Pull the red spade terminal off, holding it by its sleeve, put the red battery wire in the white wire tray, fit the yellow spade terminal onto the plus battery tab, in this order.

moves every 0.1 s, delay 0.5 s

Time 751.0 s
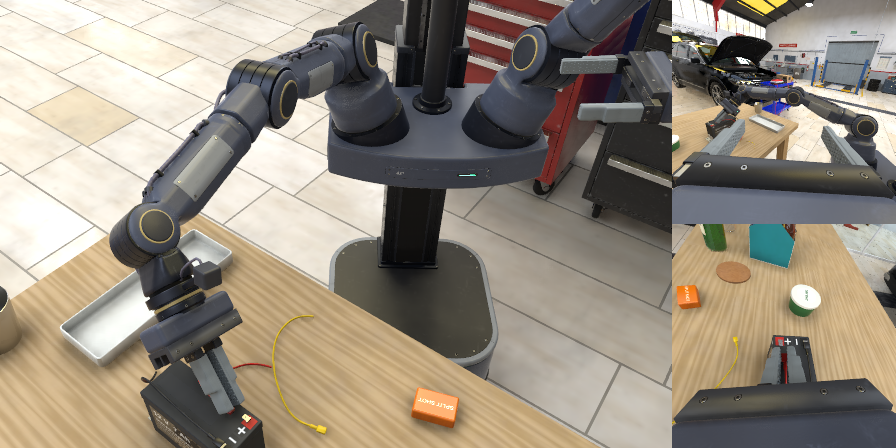C543 R469667351545565439441470425009e473622459 L579605434401507508508501600110e641572502

R498492506500501500500
R497483508
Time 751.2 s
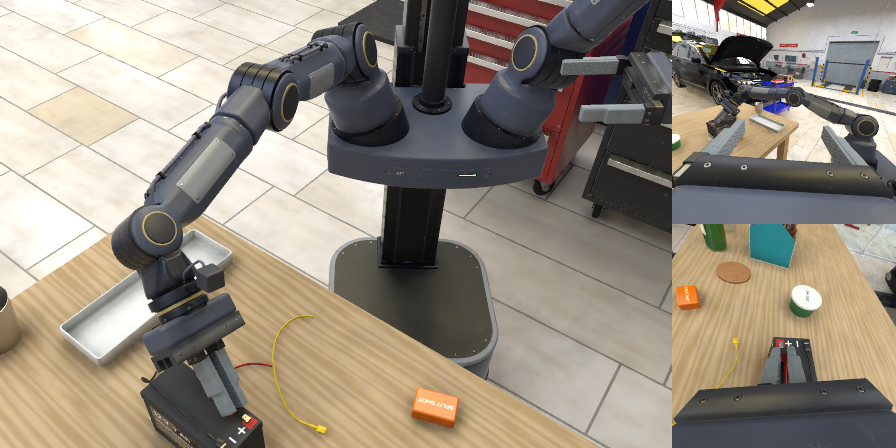C543 R471667350546565439442470424009e474623458 L580605433401507507507500600110e641572503

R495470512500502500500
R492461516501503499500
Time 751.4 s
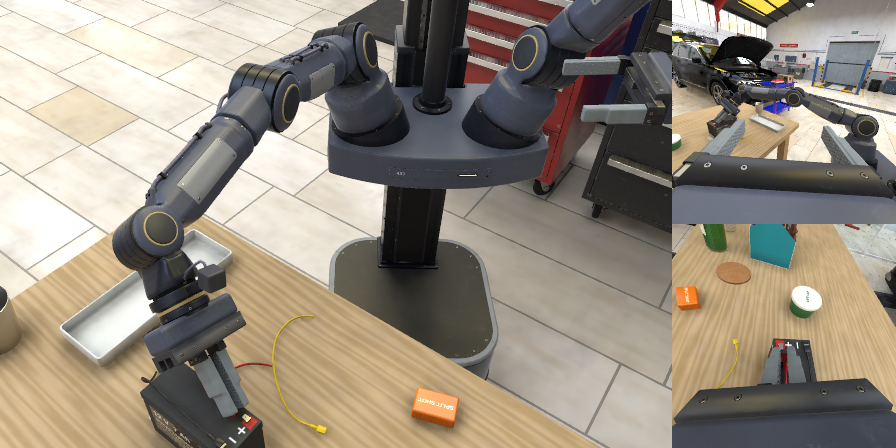C543 R471667350546565439442470424009e474623458 L580605433401507507507500600110e641572503

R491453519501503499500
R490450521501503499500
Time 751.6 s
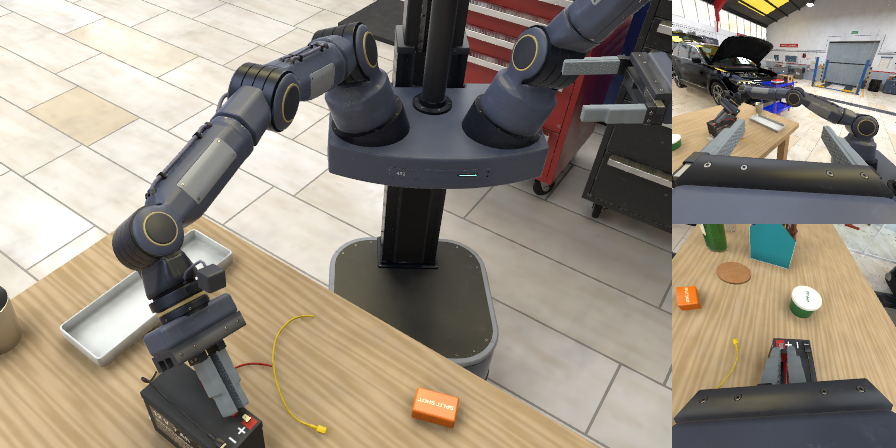C543 R470667350546565439442470424009e474621459 L580605433401507507507500600110e641572503

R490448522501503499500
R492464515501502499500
